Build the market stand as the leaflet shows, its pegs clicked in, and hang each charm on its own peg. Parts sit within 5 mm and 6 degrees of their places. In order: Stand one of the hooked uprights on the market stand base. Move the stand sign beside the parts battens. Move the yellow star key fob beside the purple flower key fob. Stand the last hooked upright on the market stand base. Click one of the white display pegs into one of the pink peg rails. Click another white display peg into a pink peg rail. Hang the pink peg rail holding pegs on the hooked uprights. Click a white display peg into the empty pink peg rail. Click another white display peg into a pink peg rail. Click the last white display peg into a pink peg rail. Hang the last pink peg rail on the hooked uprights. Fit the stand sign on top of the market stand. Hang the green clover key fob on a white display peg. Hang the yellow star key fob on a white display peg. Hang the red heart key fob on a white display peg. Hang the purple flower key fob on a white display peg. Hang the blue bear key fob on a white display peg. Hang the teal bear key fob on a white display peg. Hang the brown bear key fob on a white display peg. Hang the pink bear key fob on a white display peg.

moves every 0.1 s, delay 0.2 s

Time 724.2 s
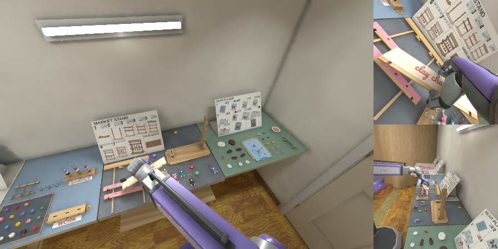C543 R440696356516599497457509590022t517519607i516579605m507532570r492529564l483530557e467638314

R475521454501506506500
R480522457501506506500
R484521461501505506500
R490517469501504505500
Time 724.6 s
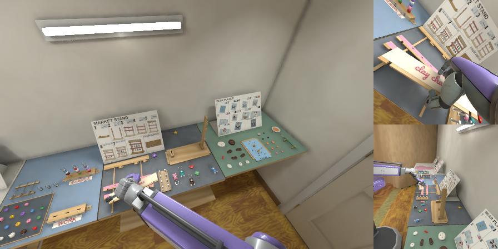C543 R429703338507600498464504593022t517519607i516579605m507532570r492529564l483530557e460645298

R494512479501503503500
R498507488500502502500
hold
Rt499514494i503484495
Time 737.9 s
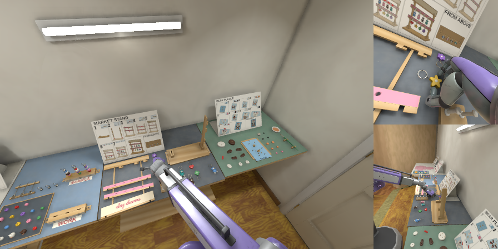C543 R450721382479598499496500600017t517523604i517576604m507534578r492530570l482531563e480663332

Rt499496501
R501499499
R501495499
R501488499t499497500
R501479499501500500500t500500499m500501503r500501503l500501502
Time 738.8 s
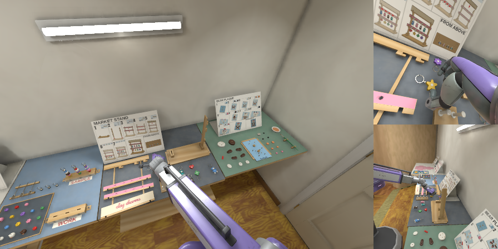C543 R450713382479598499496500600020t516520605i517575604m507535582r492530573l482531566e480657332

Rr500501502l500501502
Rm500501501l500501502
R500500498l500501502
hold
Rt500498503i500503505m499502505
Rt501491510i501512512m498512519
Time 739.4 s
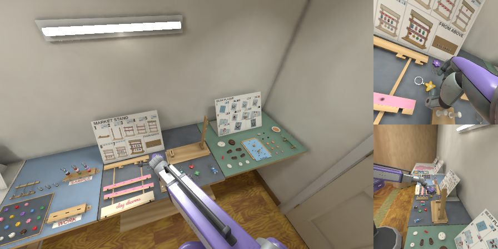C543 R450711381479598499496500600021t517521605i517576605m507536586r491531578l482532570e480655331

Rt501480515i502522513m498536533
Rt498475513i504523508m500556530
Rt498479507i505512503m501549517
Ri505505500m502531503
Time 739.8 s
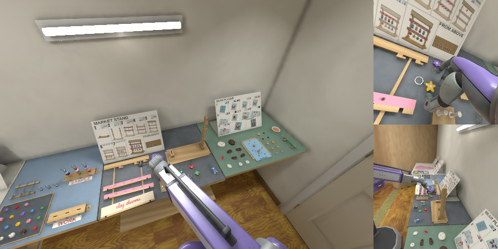C543 R450711381479598499496500600055t518506618i518593619m504559614r491531578l481532570e480655331

Ri503502499m501516499
Rt499499499
R500500499t499501500i501498501m501498500
R496497500t499505500i500495502m500491500
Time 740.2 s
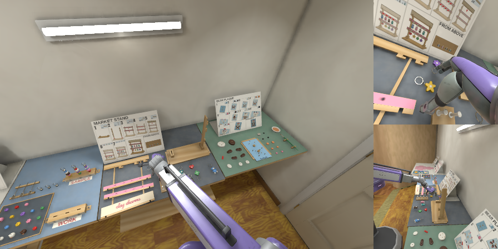C543 R450711381479598499496500600093t516490622i523603619m506602623r491531578l481532570e480655331

R490494501500499499500t500508500i500492502m500488500
R477488504501497498500t500510500i500491503m500489500
R465485506501495496500t500510500i500490502m500489500
R452484509502493494500t500511500i500492501m500495500
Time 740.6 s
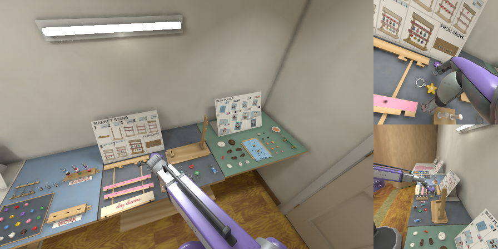C543 R447710382480598499495500600083t515497622i524596621m506593623r491531578l481532570e478654332

R444486510502491493500t500510500i500492501m500495500
R439492511502490492500t500501500i500497500m500499500
R439498511502490492500t500501500i500496501m500495500r500499497l501500498
R445504510501491492500t500498500i500498500m500498500r499500500l501500501
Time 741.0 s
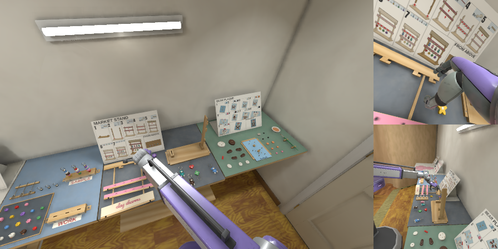C543 R428704386488599499485499599061t515509622i524586623m506585623r491531578l481532570e462649337

R453506509501492494500t500502500i500498500m500499500r500500501
R466506507501494496500i500503500m500499500r500501501
R478504504501496498500t500507500i500501500m500497500r500500497l501500499
R491502501t500503500i500502500m500501500r500500499l500501500
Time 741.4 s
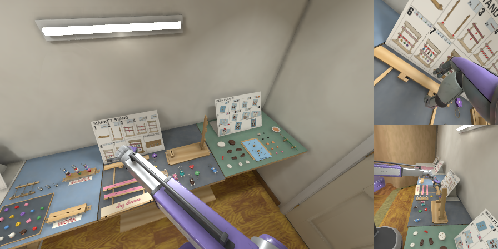C543 R408705391499600500473500596059t515509622i524583623m506583623r491531578l482532570e440649344

Ri500499500
R501500499500500501500i500500499m500502500
R501500499i500499500
Ri500501500l501500501
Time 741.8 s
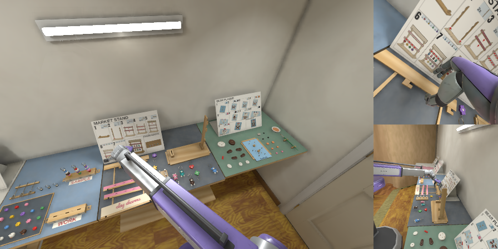C543 R404706391501600500471500596056t515512622i524585623m506583623r491531578l482533570e434650345

Ri500498500
hold
hold
R500504499
R500508498
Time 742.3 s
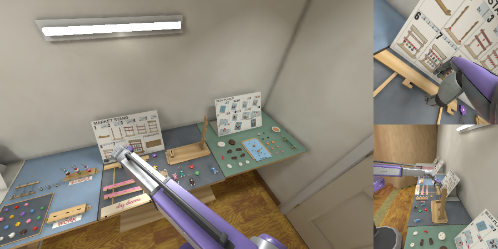C543 R404706391500600500471500596056t515512622i524583623m506583623r491531578l482532570e435650346

R500515498500499500500
R500519498
R500520499
R500516499501500501500
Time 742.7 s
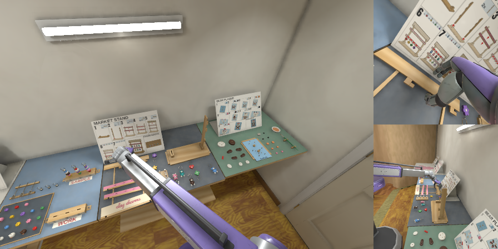C543 R404710391500600500470500595055t515512622i524583623m506583623r491531578l482532570e435652345

R501511499
R501508499
R501503499
hold
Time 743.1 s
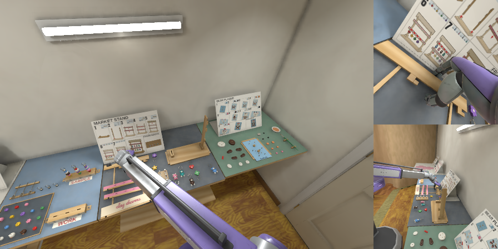C543 R404716391499600501470499595056t515512622i524583623m506583623r491531578l482532570e435659345

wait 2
Rt500503500i500497500m500496500
Rt500504500i500496500m500495500
Ri500496500m500495500
Rt500504500i500496500m500495500
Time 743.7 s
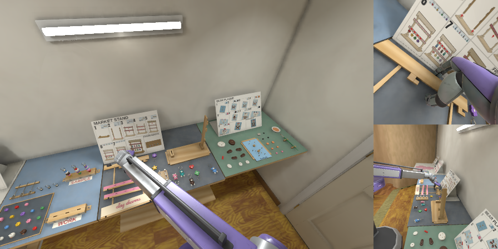C543 R404716391499600500470499595053t515513622i524581623m506581623r491531578l482532570e435659346

Rt500504500i500496500m500495500
Rt500505500i500495500m500495500
Ri500495500m500495500
Rt500505500i500494500m500495500
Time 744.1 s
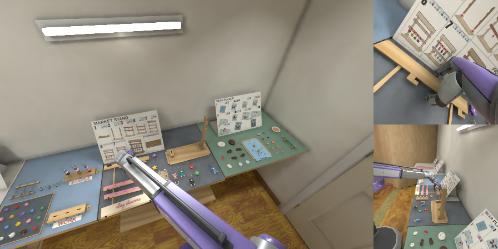C543 R404716391499600500470500595047t515514622i524576623m506575623r491531578l482532570e435659346

Rt500506500i500494500m500495500
Ri500494500m500494500
Rt500507499i500494500m500494500
Rt500507500i500494500m500494500
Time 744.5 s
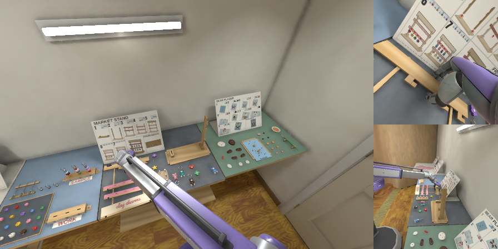C543 R404716391499600500470500595038t515516623i524569623m506569623r491531578l482532570e435659346

Rt500503500i500498500m500499500
Rt500511498i499495499m500496498r500500498l500500499
Rt501519495i499491498m500492496r500499496l501499496
Rt502525493i498488497m500489495
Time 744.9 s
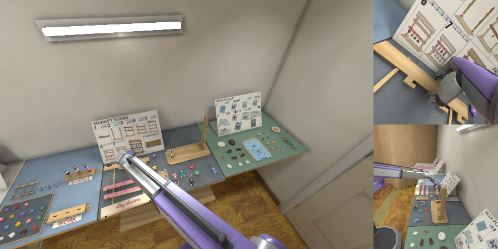C543 R404716391499600500470500595033t515517623i524566623m506565624r491531578l482532570e435659346

R500500499r500499496l502500496
R500498499t502525493i498488497m499489496r500499496l502500496
R503493500501500499500i499488497r500499496
R508486501501499498500r500499496l501499496
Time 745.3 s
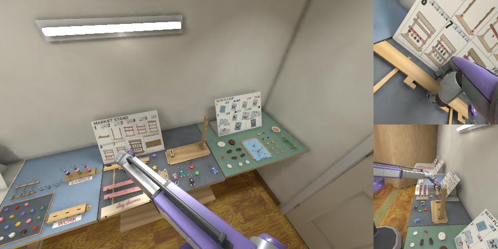C543 R404716391499600500470500595031t515519622i523565623m507564623r492530574l483532565e435659346

R517479504502499496500r500499496l500499496
R527474508503498494500
R537471512505497491500r500499496l500500497
R544469514505497488500
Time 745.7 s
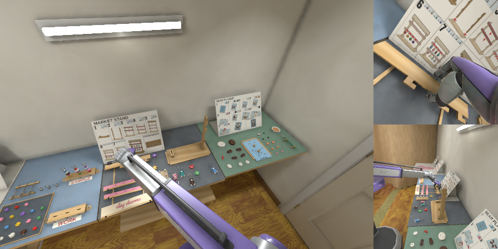C543 R410709393504600503469499595031t515519622i524565623m506564623r492529569l483531560e438653346

R547470516505497486500r500500496l501500498
R549470518505496485500
R550472519505495484500
R551473519505495483500t503524493r500500497
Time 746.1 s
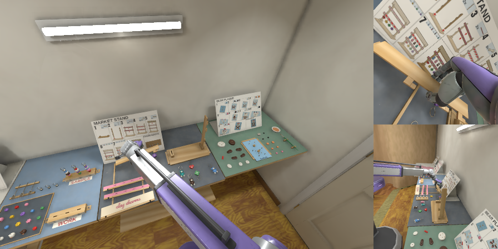C543 R426699399518598509465498594031t515519622i524565623m506564623r492528566l483531557e446645347

R551475519504496482500
R551476520503496482500
R552477521503496481500
R552479521502495481500
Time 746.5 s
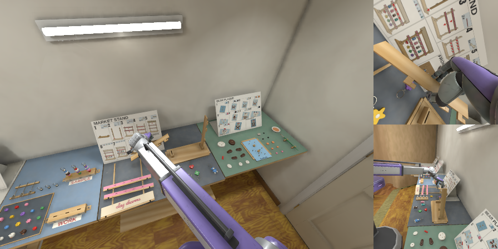C543 R446688407539591516459502591031t515519622i524565623m506564623r492528565l483531556e456637351

R553480521501495480500
R554482522501496479500
R552486520500496479500
R550490519500496479500
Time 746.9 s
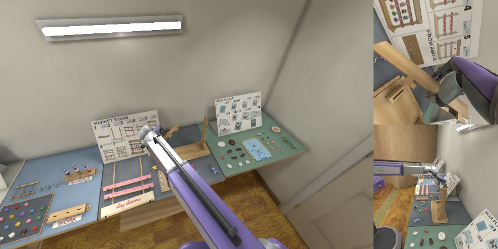C543 R467679415559578521454511588030t515519622i524565623m506564623r492528565l483531556e466632357

R544493516499496481500
R536497513499497484500
R526499509500498489500
R516500505500498493500
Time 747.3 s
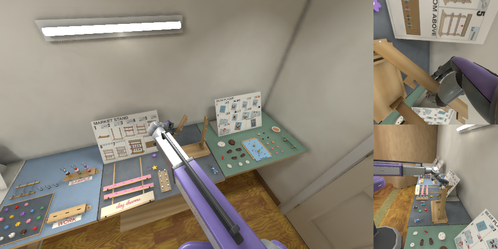C543 R486675423576560524454524585030t515519622i524565623m506564623r492528565l483531556e475631362

R508500501500499496500
R504500500
R501500499
hold
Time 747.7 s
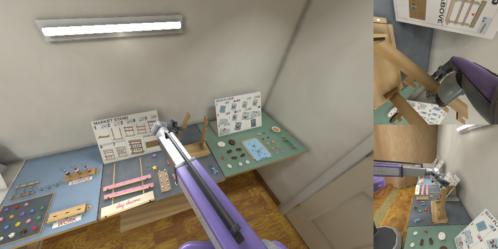C543 R492675425581553525455529584030t515519622i524565623m506564623r492528565l483531556e478633365

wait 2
R499502499500499501500
R498503499499498501500
R497505498498497501500
R497506498498496502500
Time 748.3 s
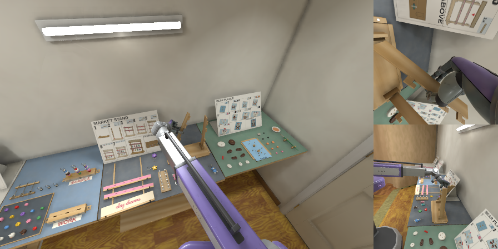C543 R492675425581553525454529584030t515519622i524565623m506564623r492528565l483531556e478633365

R501506499
R504505500
R503502500500500498500
R498500498501500495500
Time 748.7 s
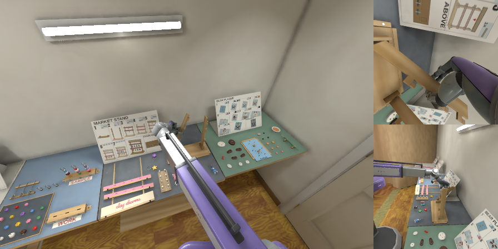C543 R491677425579555527451530582030t515519622i524565623m506564623r492528565l483531556e479634364

R492497496503500491500
R488496495504500489500
R485495494504500488500
R484495494504500488500
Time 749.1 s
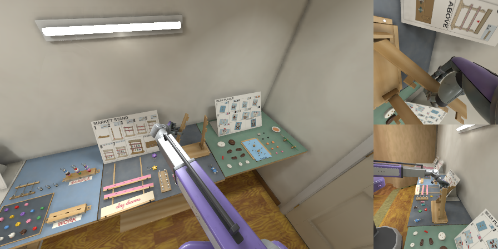C543 R489676424584546529454532582031t515519622i524565623m506564623r492528565l483531556e474637363

R484496494504500487500
R484497494504500487500
R484498494504500487500
R484498495504500488500
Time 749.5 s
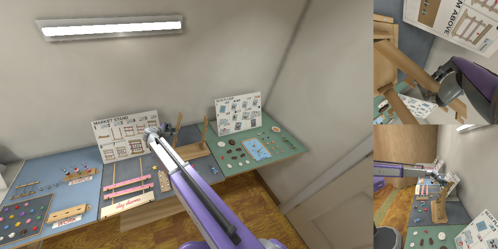C543 R484674423590532531459535584031t515519622i524565623m506564623r492528565l483531556e467640362

R484499497504500489500
R485500498505500490500
R487500498505501492500
R489500497506500493500
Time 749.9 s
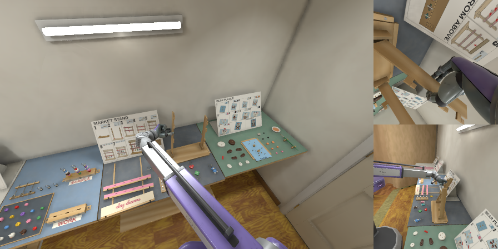C543 R478673422593516532464537586030t515519622i524565623m506564623r492528565l483531556e457645360

R494498492508500496500
R498498487510500499500
R501498483511501502500
R502499483512501502500
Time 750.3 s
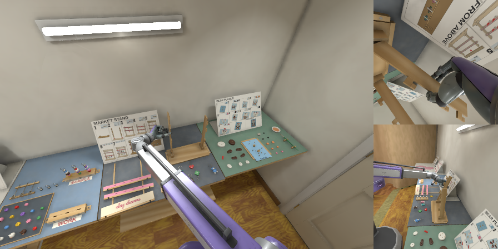C543 R474672420594506533467532589030t515519622i524565623m506565623r492528565l483531556e451650358

R503499483512500502500
R503500484511500502500
R503501487508500502500
R502501490506500501500t504524494i498486497m500488495
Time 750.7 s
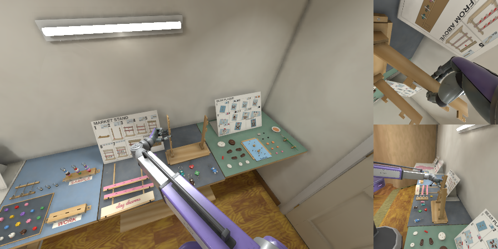C543 R474672414594503533467517593030t515519622i524565623m506565623r492528565l483531556e452654351

hold
R501500497502500500500
hold
hold
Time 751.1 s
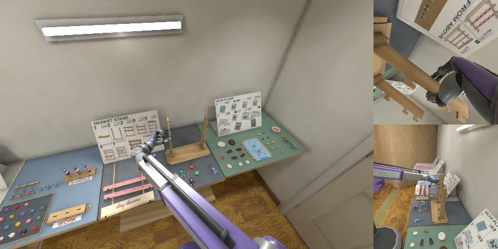C543 R475672411594502533467510594030t515519622i524564623m507564623r492528565l483531556e453657347

R501501498
R501502497501500500500
R502504496502500501500
R502506495503500501500
R502507493
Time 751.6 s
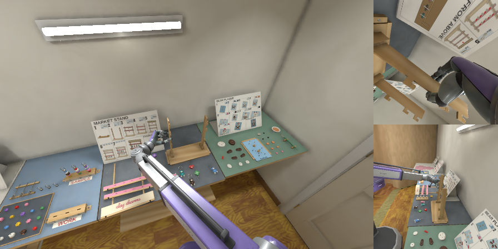C543 R475672410594502533467509594030t515518622i524564623m507564623r492528565l483531556e453658346

R502507493502500501500
R502507494502500501500
R502507495
R501506496
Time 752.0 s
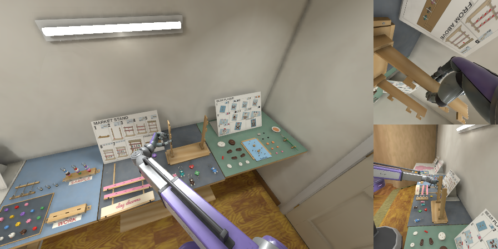C543 R475675409594502533467506594030t516518622i524564623m507564623r492528565l483531556e454660345

R501505498
R501503499
hold
hold
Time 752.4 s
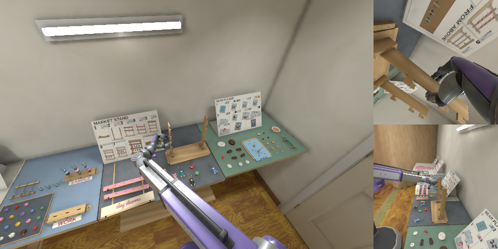C543 R475677408594502533467504594030t516518622i524564623m507563623r492528565l483531556e454663344

Rt502513498i499494499m499495498r500500499
Rt500499500i501500500m501500500r500500501l501500500
Ri500501500m500501500r499500500l499500500
Rr500500499l499500500
Rt501500500i499501500m500501500r500500499l500500501
Ri500501500m500501500l501500500
Rt500496500i500506500m500505500r500500501l501500501
Rt500494500i500512500m500512500r500501506l500499505
Rt499493499i500514499m499514500l500500508
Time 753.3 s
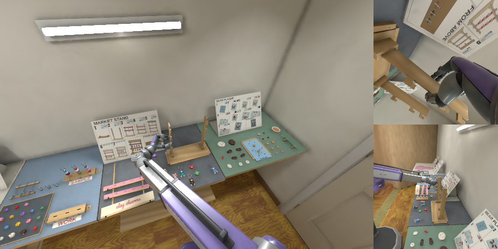C543 R476677408594502533467504594035t516516623i524566623m507566623r492528565l483531556e454663344

Rt499494499i500512499m499512500r499500506
Rt499498500r499502507l499502509
Rt500501500i500503500r499502505
Rt500503500r500502504
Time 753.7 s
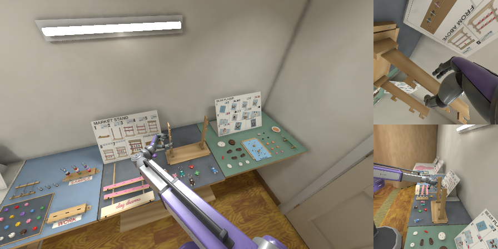C543 R476677408594502533467504594057t515509622i524580623m506580623r492529571l483530563e454663344

Rt500503500
R498500498l500501502
R495500496
R489500494t500501500
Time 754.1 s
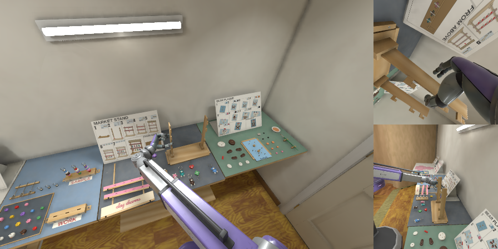C543 R476677408594502533467504594058t515510622i524584623m506583623r492531577l482532569e454663344

R483500492
R481500493
R485500494
R492499496
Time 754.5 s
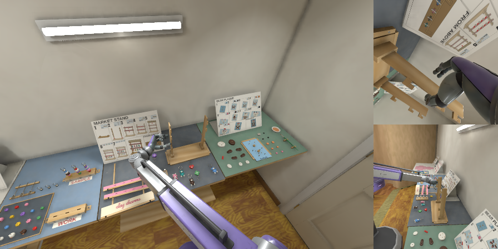C543 R471677406594502533467504594056t515512622i524583623m506583623r492531578l482532570e450663343

R497499497
hold
hold
hold
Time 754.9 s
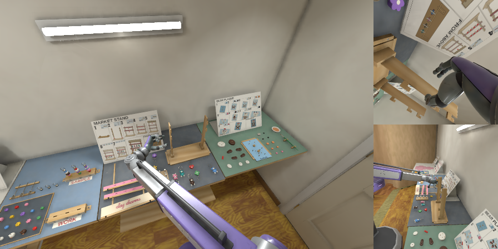C543 R467677405594502533467504594056t515512622i524583623m506583623r492531578l482532570e447663342

Ri499501500
Rt500495501i498506500m499491498
Rt500487501i495513498m499473488
Rt500482500i494516496m499461474
Rt500484499i494513496m500468471
Rt500490499m501483481
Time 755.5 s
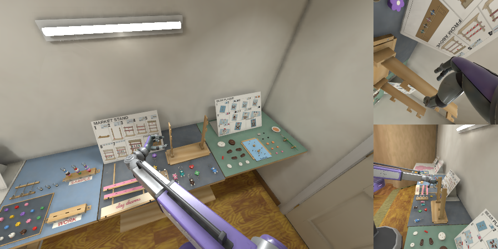C543 R467677405594502533467504594060t515503623i520593622m505564616r492531578l482532570e446663342

Rm501493489
Rm501496493
hold
R501500498499500501500t500503500i500497501
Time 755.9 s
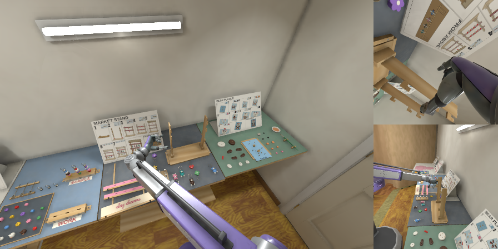C543 R467677405594502533467504594065t515490622i516603619m506538591r492531578l482532570e446663342

R501500497497500503500t500507500i499494502
R502500493491499507500t500510500i499491503
R503500489485498512500t500511500i499490502
R504501484479496517500t500509497i500490496
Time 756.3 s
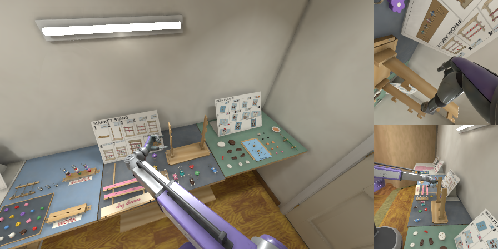C543 R467677404594505533467506594057t515495622i515599620m506536587r492531578l482532570e447662341

R505503481474495521500t500511490i500490490
R505507478472493524500t500510487i501490485
R505511476472491525500t501508488i502490488
R506515475474489527500t501508492i502490493
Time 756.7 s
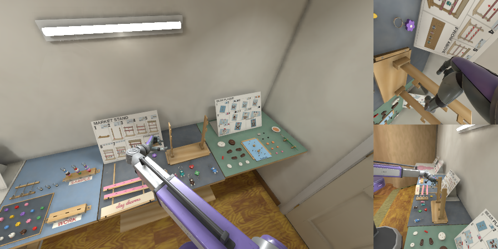C543 R468680398588536532458525587036t515509616i515585615m506536587r492531578l482532570e453648338

R506519474475488528500t501509495i501490498
R507523474477488529500t501510496i501491499
R507526474479489530500t501510498
R507529475481491531500t501509499i501495499
